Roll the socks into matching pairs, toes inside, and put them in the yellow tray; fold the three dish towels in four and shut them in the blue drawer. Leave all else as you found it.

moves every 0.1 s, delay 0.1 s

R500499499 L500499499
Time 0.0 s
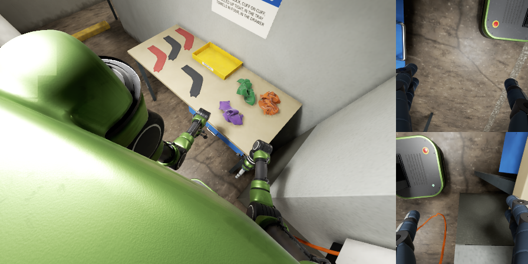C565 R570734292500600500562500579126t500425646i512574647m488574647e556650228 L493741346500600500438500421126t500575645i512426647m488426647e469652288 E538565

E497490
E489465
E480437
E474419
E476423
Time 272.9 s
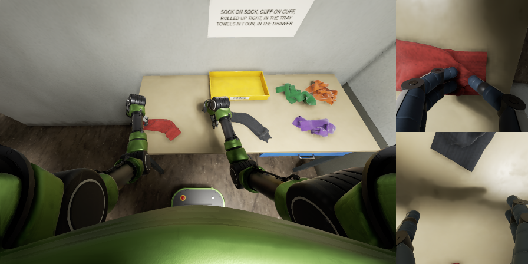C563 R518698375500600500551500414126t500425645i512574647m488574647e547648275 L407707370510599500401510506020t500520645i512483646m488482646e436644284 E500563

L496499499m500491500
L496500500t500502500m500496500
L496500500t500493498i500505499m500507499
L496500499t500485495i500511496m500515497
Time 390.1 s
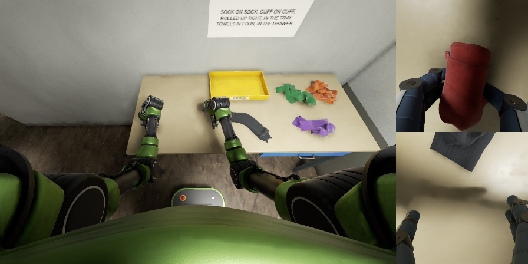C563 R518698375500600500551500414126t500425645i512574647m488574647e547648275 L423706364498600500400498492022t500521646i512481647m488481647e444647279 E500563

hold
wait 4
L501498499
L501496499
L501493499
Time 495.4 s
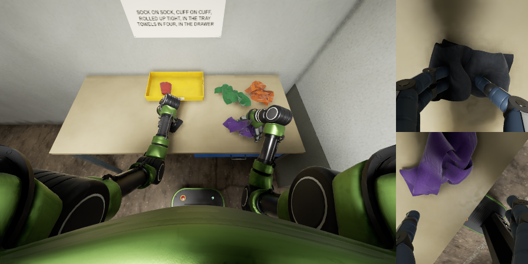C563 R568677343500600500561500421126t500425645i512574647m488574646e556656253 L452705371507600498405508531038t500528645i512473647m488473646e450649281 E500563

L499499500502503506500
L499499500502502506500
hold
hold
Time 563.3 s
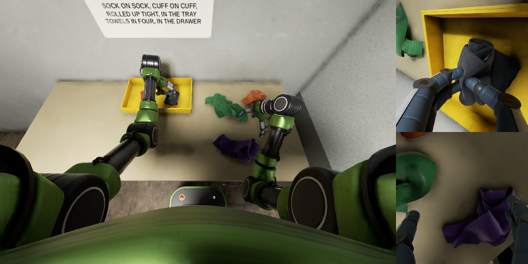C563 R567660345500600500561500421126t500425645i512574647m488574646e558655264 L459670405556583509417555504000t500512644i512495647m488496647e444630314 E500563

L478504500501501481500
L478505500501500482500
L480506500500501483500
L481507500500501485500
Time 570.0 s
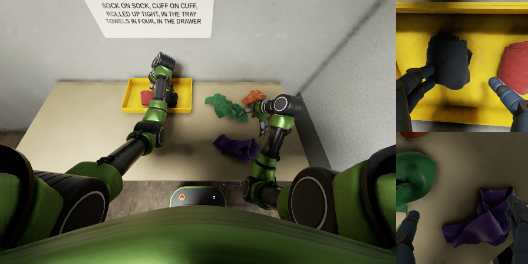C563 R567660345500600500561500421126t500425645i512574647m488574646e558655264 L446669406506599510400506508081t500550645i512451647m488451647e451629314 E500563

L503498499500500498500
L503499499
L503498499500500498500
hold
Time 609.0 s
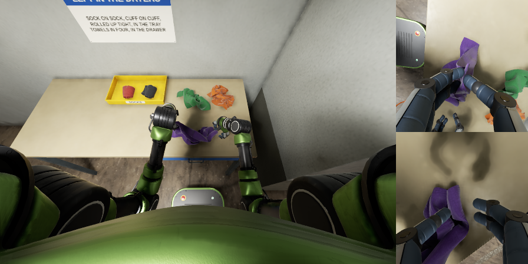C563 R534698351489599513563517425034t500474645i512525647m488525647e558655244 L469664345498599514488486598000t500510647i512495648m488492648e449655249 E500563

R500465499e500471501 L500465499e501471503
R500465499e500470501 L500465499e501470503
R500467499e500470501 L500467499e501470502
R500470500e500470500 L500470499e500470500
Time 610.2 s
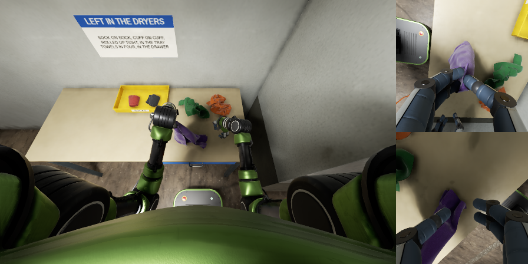C563 R531695351489599513563517424034t500474645i512525647m488525647e554652244 L466661346498599514488486598000t500510647i512495648m488492648e445652251 E500563

hold
hold
hold
R503501497501498501500 L499494502503500500500
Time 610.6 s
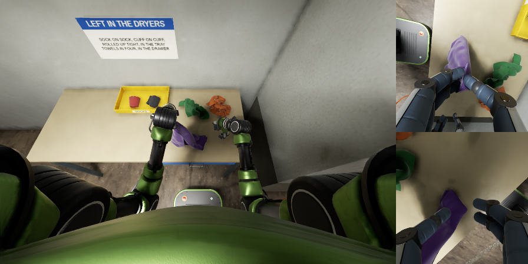C563 R533695350489599513562517423034t500474645i512525647m488525647e555652243 L469661346499599514490486599000t500510647i512495648m488492648e446652251 E500563

R506504494501497502500 L499489505505500501500
R510507489501496504500 L499481510509500501500
R512510486501495505500 L499475513511500502500
R515511483502494507500 L499470516514499502500
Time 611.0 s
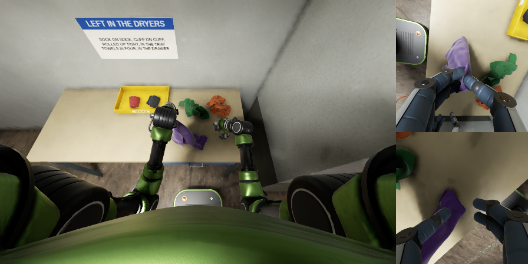C563 R535697346487598513565519426034t500474645i512525647m488525647e558653240 L469660343498598518488482598000t500510647i512495648m488492648e449653246 E500563

R515511483503493508500 L499466517515499502500
R515510483505493508500 L499464517516499502500
R514508483506494509500 L498462516516499502500
R513506484507495509500 L498462515516499502500
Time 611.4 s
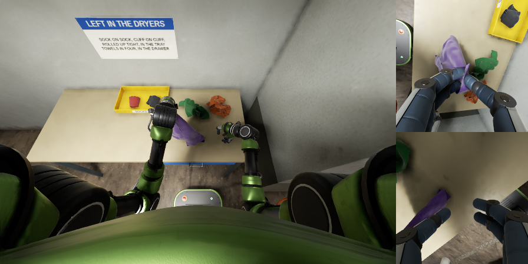C563 R539700344479596515566526430034t500474645i512525647m488525647e554652237 L468649353496595532490468594000t500510647i512495648m488493648e447652253 E500563

R512504485509496510500 L498461513516499502500
R511502486510497509500 L498461512516499502500
R511500488512498509500 L498460511516499502500
R511498490512499509500 L498462509515499502500
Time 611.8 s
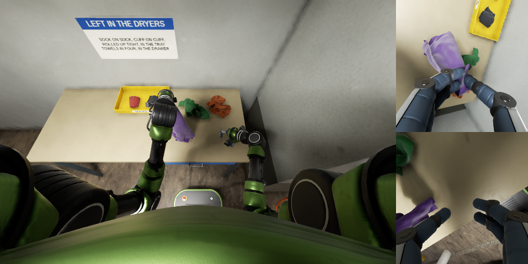C563 R543701339468592522567538436034t500474645i512525647m488525647e552651232 L468637358494588547490452587000t500510647i512495647m488493648e448652255 E500563

R510496491512500508500 L497464507514499502500
R509496493511501507500 L498469505512500502500
R507496494509501505500 L498475503509500501500
R505497496506501503500 L499483501506500501500
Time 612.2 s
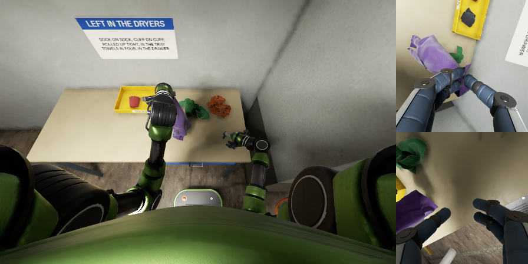C563 R546701337460586533563552442034t500474645i512525647m488525647e548650228 L467626362492580560490439579000t500510647i512496647m488493648e448651256 E500563

hold
hold
hold
hold
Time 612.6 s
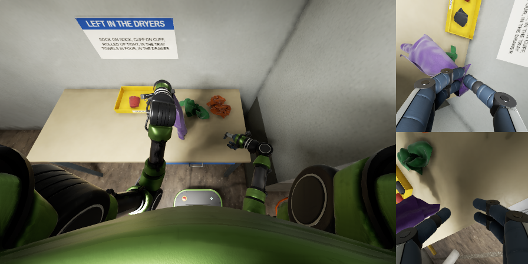C563 R547700336458583538561556444034t500474645i512525647m488525647e547650227 L467622362492576564490435576000t500510647i512496647m488493648e449651257 E500563

hold
hold
hold
hold
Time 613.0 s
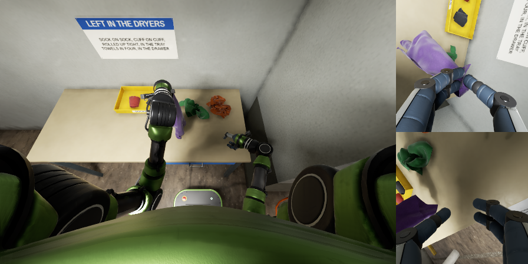C563 R547700336458583538561556444034t500474645i512525647m488525647e547650227 L467622362492576564490435576000t500510647i512496647m488493648e449651257 E500563

hold
hold
hold
hold
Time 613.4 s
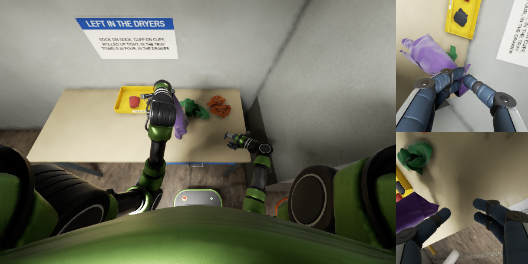C563 R547700336459583538561556444034t500474645i512525647m488525647e547650227 L467622362492576564490435576000t500510647i512496647m488493648e449651257 E500563

hold
hold
hold
hold
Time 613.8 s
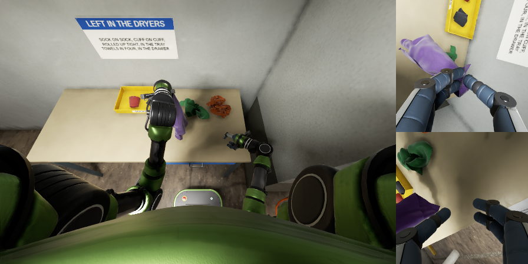C563 R547700336459583538561556444034t500474645i512525647m488525647e547650227 L467622362492576564490435576000t500510647i512496647m488493648e449651257 E500563

hold
hold
hold
hold
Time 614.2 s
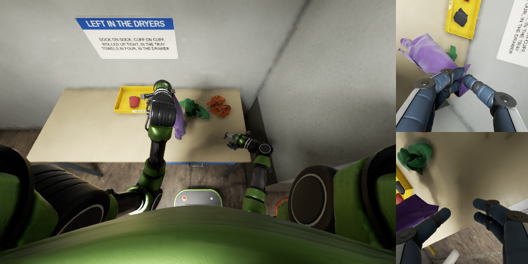C563 R547700336459583538561556444034t500474645i512525647m488525647e547650227 L467622362492576564490435576000t500510647i512496647m488493648e449651257 E500563

hold
hold
hold
hold
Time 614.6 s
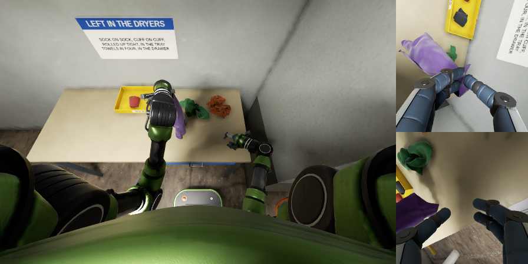C563 R547700336459583538561556444034t500474645i512525647m488525647e547650227 L467622362492576564490435576000t500510647i512496647m488493648e449651257 E500563

hold
hold
hold
hold
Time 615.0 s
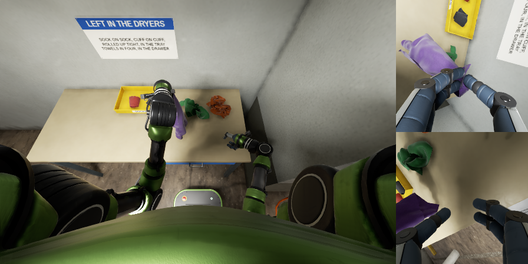C563 R547700336459583538561556444034t500474645i512525647m488525647e547650227 L467622362492576564490435576000t500510647i512496647m488493648e449651257 E500563

hold
hold
hold
hold
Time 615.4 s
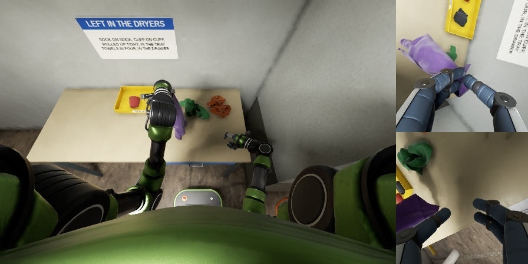C563 R547700336459583538561556444034t500474645i512525647m488525647e547650227 L467622362492576564490435576000t500510647i512496647m488493648e449651257 E500563

hold
hold
hold
hold
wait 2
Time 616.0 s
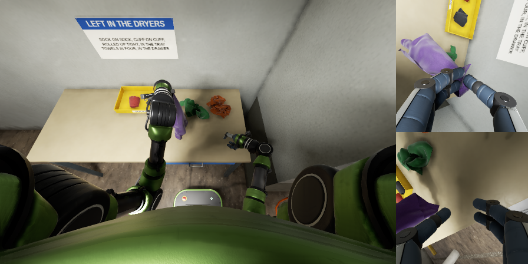C563 R547700336459583538561556444034t500474645i512525647m488525647e547650227 L467622362492576564490435576000t500510647i512496647m488493648e449651257 E500563

hold
hold
hold
hold
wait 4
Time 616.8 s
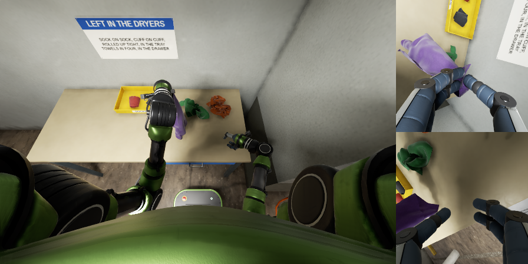C563 R547700336459583538561556444034t500474645i512525647m488525647e547650227 L467622362492576564490435576000t500510647i512496647m488493648e449651257 E500563

hold
hold
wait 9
R497503498499500500500 L500502497
R493507498497500499500 L500506495500499499500
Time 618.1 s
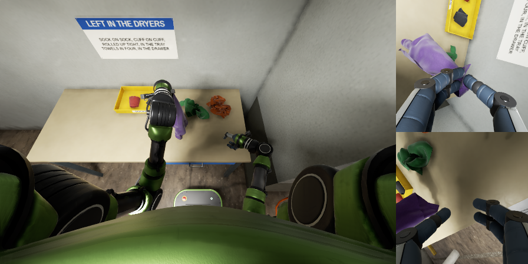C563 R547700336459583538561556444034t500474645i512525647m488525647e547650227 L467622362492576564490435576000t500510647i512496647m488493648e449651257 E500563

R488513498494500498500 L500511492499498499500
R484516498491501497500 L500515489498498499500
R481519498489501496500 L499518486497497500500
R479519498488501495500 L499520485497497500500
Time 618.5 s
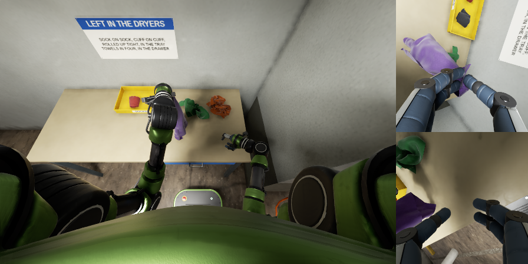C563 R543704336460586533562551441034t500474645i512525647m488525647e548650227 L467626360491577563489436576000t500510647i512496647m488493648e448652254 E500563

R478519499488501495500 L499522484497497500500
R478517499488501495500 L500523483497497499500
R479516499490502495500 L500523481
R480515499492502495500 L499523479498498499500
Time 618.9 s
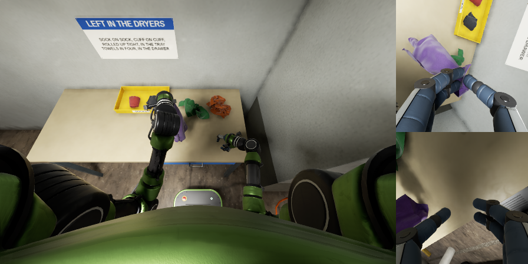C563 R537710336465591521564540434034t500474645i512525647m488525647e551651228 L467632356489579560486439578000t500510647i512496647m488493648e445652248 E500563

R480513499494502495500 L497524477498498500500
R481512500495502495500 L497525476498498500500
R481511499495502495500 L496525477497497500500
R481510499495502495500 L495524479
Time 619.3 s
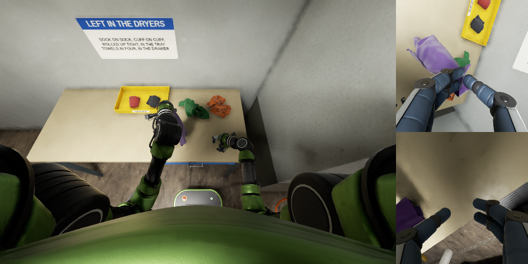C563 R531715336470594515564531430034t500474645i512525647m488525647e554651230 L466640349488581558484441579000t500510647i512495647m488493648e441652240 E500563

R481509499496501495500 L495524484498498499500
R481508500496501496500 L493523488498498499500
R481507500498501496500 L490522493
R481506500499501497500 L487521497
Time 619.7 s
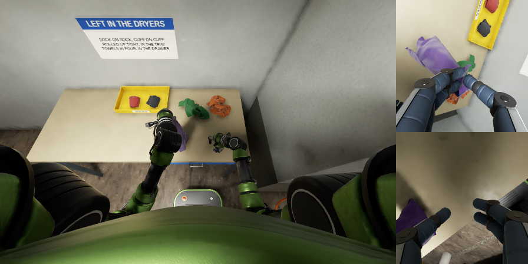C563 R526719333475596510566524429034t500474645i512525647m488525647e559652231 L465649340486582555480443580000t500510647i512495647m488493648e440652228 E500563

R481506500500501497500 L483520500
R481505500500501497500 L479519501
R481505500500501497500 L475519502
R481504500501502497500 L472518502
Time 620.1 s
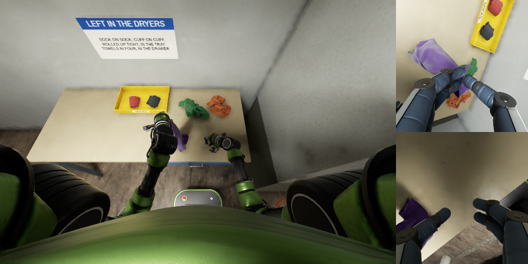C563 R520721334479597510566522428034t500474645i512525647m488525647e560652232 L460655341486583555479444580000t500510647i512495647m488493648e439651223 E500563

R480504500 L471518503
R479502500501501498500 L471518503
R478501499501501498500 L472517503
R477500499502500498500 L473517503
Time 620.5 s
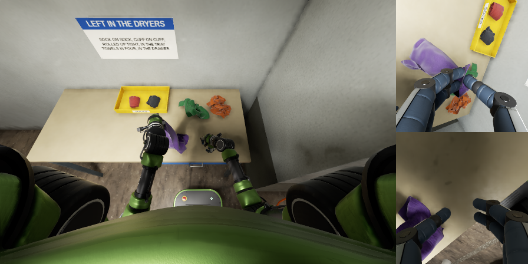C563 R514722334482598511566520427034t500474645i512525647m488525647e560653234 L451661342486583555479444580000t500510647i512495647m488493648e440650218 E500563

R475500498 L474517503
R473500497503500500500 L475516503
R471500497504499500500 L475516503
R469500496504499500500 L475516503
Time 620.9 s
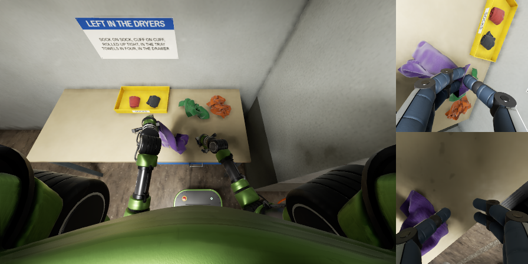C563 R507722334483598513566521428034t500474645i512525647m488525647e561653236 L443666343486583555479444580000t500510647i512495647m488493648e444649215 E500563

R469499496504499500500 L476515503
R470499496503499500500 L478514502
R474499496503500501500 L481511502
R479500497 L485509501
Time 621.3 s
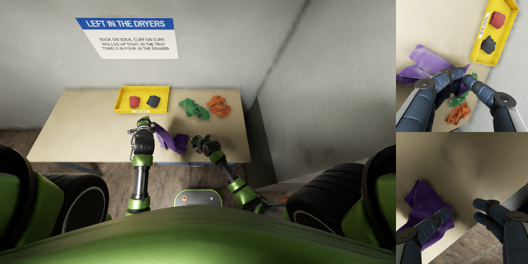C563 R497722333483597516567523429034t500474645i512525647m488525647e561653238 L435671344486583555479444580000t500510647i512495647m488493648e447649214 E500563

R487500497502500501500 L490505501
R493499498
hold
hold
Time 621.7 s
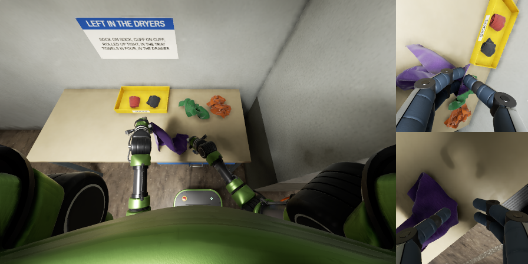C563 R493722332483597518566525430034t500474645i512525647m488525647e560653239 L432673345486582555479443580000t500510647i512495647m488493648e449649215 E500563

hold
hold
hold
hold
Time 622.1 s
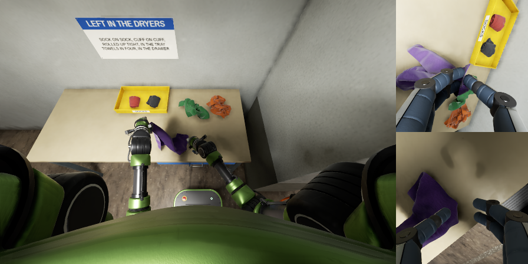C563 R493722332483597518566525430034t500474645i512525647m488525647e560653239 L432673345486582555479443580000t500510647i512495647m488493648e449649215 E500563

hold
hold
hold
hold
hold
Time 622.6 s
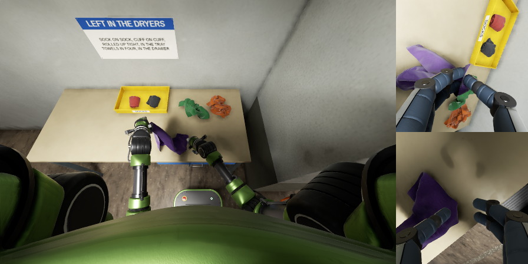C563 R493722332483597518566525430034t500474645i512525647m488525647e560653239 L432673345486582555479443580000t500510647i512495647m488493648e449649215 E500563

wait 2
L501494499500499500500
L500488499500497500500
L500480500500496500500
L499475501500494500500
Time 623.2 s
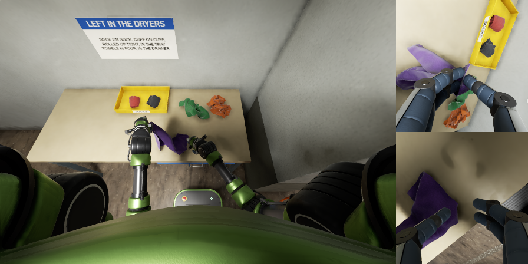C563 R493722332483597518566525430034t500474645i512525647m488525647e560653239 L432671345485583554478444580000t500510647i512495647m488493648e449649215 E500563

L498472502500493500500
L497472503500493500500
L496475504501492500500
L495480505501492500500
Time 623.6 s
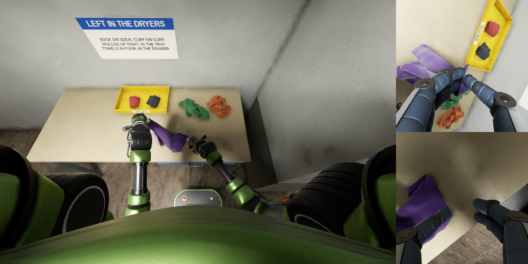C563 R493722332483597518566525430034t500474645i512525647m488525647e560653239 L431663346482583553472444578000t500510647i512495647m488493648e448650218 E500563

L493487505500491500500
L491493506500491500500
L488497507500491501500
L485499509500491501500
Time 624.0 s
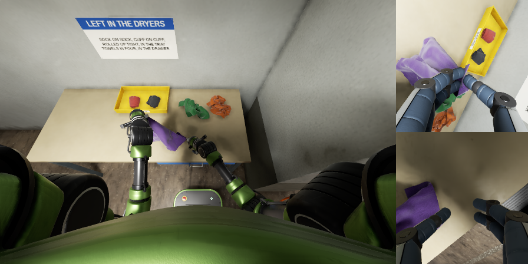C563 R493722332483597518566525430034t500474645i512525647m488525647e560653239 L429660348477583552465444575000t500510647i512496647m488493648e447651223 E500563

L481500510500491500500
L477500511500491500500
L475501511500492500500
L475501510500492500500
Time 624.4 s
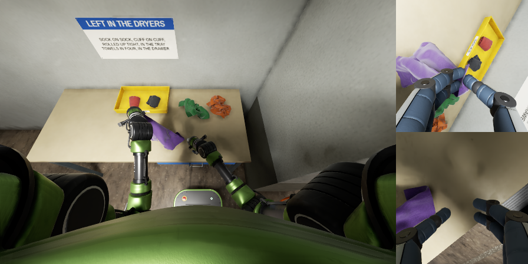C563 R493722332483597518566525430034t500474645i512525647m488525647e560653239 L422660352471583549458444571000t500510647i512496647m488493648e448652230 E500563

L478502509500493500500
L482502507500494500500
L488501505
hold
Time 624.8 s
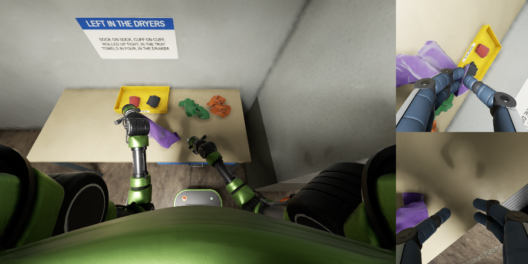C563 R493722332483597518566525430034t500474645i512525647m488525647e560653239 L416661354469583547453444568000t500510647i512496647m488493648e448653234 E500563

hold
hold
hold
hold
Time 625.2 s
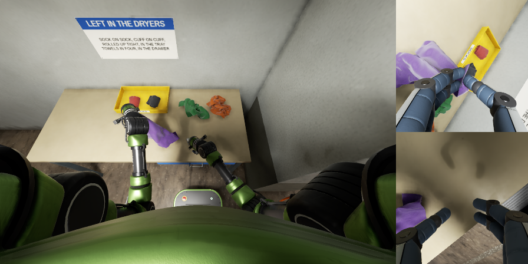C563 R493722332483597518566525430034t500474645i512525647m488525647e560653239 L415661355468583546453444568000t500510647i512496647m488493648e448653235 E500563

hold
hold
hold
hold
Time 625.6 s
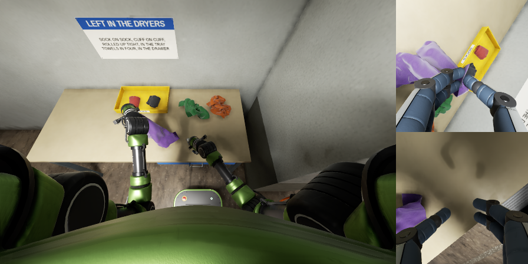C563 R493722332483597518566525430034t500474645i512525647m488525647e560653239 L415661355468583546453444568000t500510647i512496647m488493648e448653235 E500563

hold
L500499502
L500499507
L499500513
L499500518
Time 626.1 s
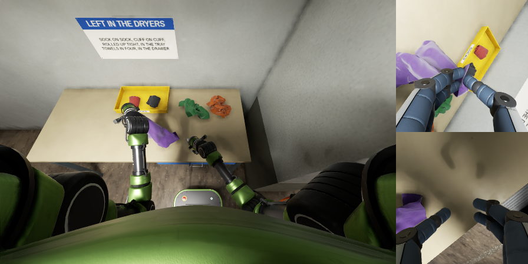C563 R493722332483597518566525430034t500474645i512525647m488525647e560653239 L415661356468583546453444568000t500510647i512496647m488493648e448653236 E500563

L499501522
L498501525
L498502526
L498503526
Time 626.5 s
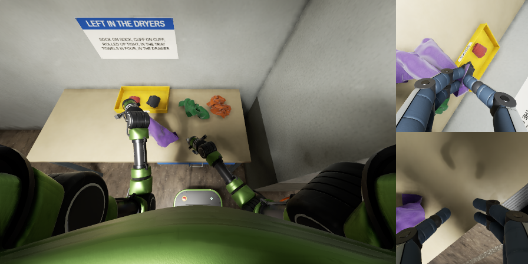C563 R493722332483597518566525430034t500474645i512525647m488525647e560653239 L414661363468583546453444568000t500510647i512496647m488493648e448653243 E500563

L498505526
L498507526
L498509525
L498510524
